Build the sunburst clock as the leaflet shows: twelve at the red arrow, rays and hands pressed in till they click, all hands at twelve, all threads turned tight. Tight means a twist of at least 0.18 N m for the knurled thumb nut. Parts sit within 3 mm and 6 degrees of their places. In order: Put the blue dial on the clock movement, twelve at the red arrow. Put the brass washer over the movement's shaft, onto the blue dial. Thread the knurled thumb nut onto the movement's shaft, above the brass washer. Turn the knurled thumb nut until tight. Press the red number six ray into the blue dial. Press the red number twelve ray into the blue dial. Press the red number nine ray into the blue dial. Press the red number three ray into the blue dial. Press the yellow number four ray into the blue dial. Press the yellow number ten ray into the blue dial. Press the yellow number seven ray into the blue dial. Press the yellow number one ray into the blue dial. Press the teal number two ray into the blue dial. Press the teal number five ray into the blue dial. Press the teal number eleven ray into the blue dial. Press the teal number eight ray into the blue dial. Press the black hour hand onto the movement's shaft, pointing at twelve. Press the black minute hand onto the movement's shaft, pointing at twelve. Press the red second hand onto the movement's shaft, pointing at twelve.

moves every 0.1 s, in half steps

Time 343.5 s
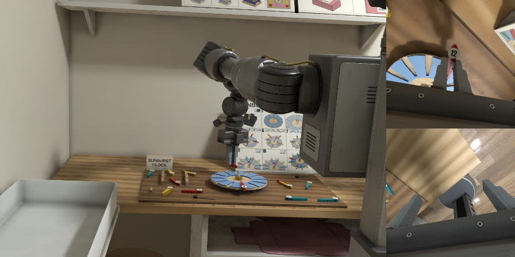C511 R683558603500600500589500455110e737473579 L541606649499600500590500544011e516510599

L519502475500592498500
L516508478500564498500e496500499
L513512484500530500500e492510499
L508510489500510500500e492512499
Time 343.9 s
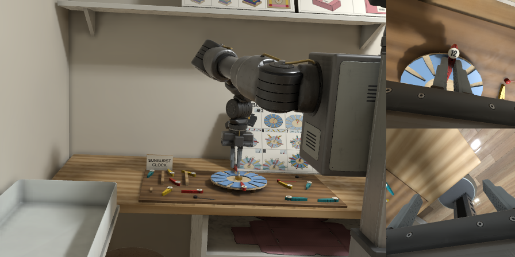C511 R682558603500600500589500455110e737472579 L544608645500600500600500506011e515509598

hold
hold
L500508498500502500500
L500516500
